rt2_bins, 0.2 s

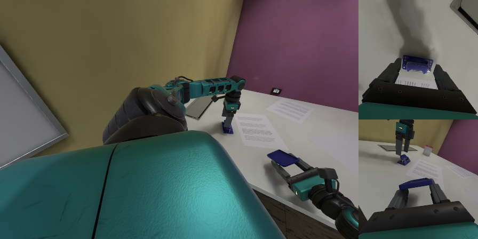R 508 254 79, 18 95 -24, 89 -6 45, 54. L 448 556 62, 0 0 -100, 38 92 0, 84. Camera 61 84 489, 19 77 -61, 97 -24 0

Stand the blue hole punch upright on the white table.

0 128 128 128 128 128 128 135 128 129 115 128 128 128 38
